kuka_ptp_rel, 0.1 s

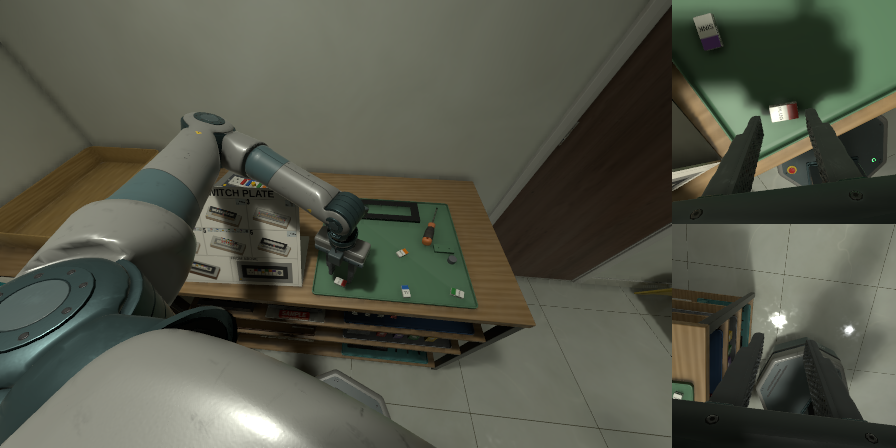R joints 107 89 -101 125 -86 95 -75, 405 -498 240, 0 1 -100, -94 -35 0, 44. L joints 81 41 -106 133 -111 79 95, 413 166 62, 0 0 -100, 0 -100 0, 48. Torso joints 766. Base. Head 27 50. Camera 123 33 667, 57 29 -77, 45 -89 0

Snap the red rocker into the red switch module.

L: PTP_REL {A1 -0.04, A2 -0.01, A3 0.06, A4 0.00, A5 0.00, A6 0.05, A7 0.01}
